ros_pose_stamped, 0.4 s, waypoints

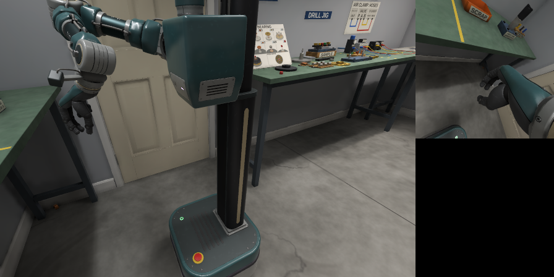R 390 -61 850, 0 0 -100, 76 -64 0, 21, tips 15 29 125, 24 64 125, 6 64 125, -10 40 66, -21 39 59. Base. Camera 268 560 1100, -36 -79 -50, -90 43 -2
pose: {position: {x: 0.3896, y: -0.0612, z: 0.8503}, orientation: {x: -0.907, y: -0.422, z: 0.000, w: 0.000}}
gripper: {position: 0.0208}
thumb: {thumb_x: 0.0149, thumb_y: 0.0286, thumb_z: 0.1247}
index: {index_x: 0.0236, index_y: 0.0644, index_z: 0.1254}
middle: {middle_x: 0.0062, middle_y: 0.0644, middle_z: 0.1251}
ring: {ring_x: -0.0099, ring_y: 0.0400, ring_z: 0.0658}
little: {little_x: -0.0213, little_y: 0.0393, little_z: 0.0595}
base: {forward: 0.0000, left: 0.0000, turn_left: 0.000}

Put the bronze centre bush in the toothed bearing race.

pose: {position: {x: 0.3897, y: -0.0612, z: 0.8115}, orientation: {x: -0.906, y: -0.423, z: -0.001, w: 0.000}}
gripper: {position: 0.0206}
thumb: {thumb_x: 0.0149, thumb_y: 0.0284, thumb_z: 0.1248}
index: {index_x: 0.0236, index_y: 0.0645, index_z: 0.1255}
middle: {middle_x: 0.0063, middle_y: 0.0645, middle_z: 0.1252}
ring: {ring_x: -0.0100, ring_y: 0.0398, ring_z: 0.0659}
little: {little_x: -0.0207, little_y: 0.0394, little_z: 0.0594}
base: {forward: 0.0004, left: -0.0002, turn_left: 0.000}
